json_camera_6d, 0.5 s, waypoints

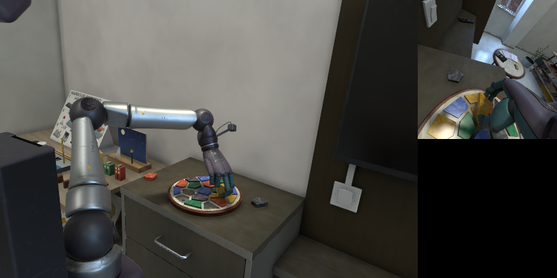R 44 164 1037, 0 89 46, 46 41 -79, 38, tips 15 21 124, 23 75 125, 7 72 124, -10 43 56, -22 42 51. Base. Camera 548, 6 -94 -32
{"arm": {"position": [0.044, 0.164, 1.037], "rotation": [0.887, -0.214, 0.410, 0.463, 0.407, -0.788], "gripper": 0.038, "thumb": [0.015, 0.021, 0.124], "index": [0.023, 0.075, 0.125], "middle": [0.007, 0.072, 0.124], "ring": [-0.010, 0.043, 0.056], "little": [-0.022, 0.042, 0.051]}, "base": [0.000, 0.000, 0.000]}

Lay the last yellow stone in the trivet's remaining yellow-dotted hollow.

{"arm": {"position": [0.002, 0.188, 0.996], "rotation": [0.925, -0.165, 0.344, 0.381, 0.428, -0.820], "gripper": 0.023, "thumb": [0.017, 0.034, 0.122], "index": [0.022, 0.067, 0.124], "middle": [0.007, 0.068, 0.123], "ring": [-0.011, 0.042, 0.057], "little": [-0.022, 0.042, 0.051]}, "base": [0.000, 0.000, 0.000]}
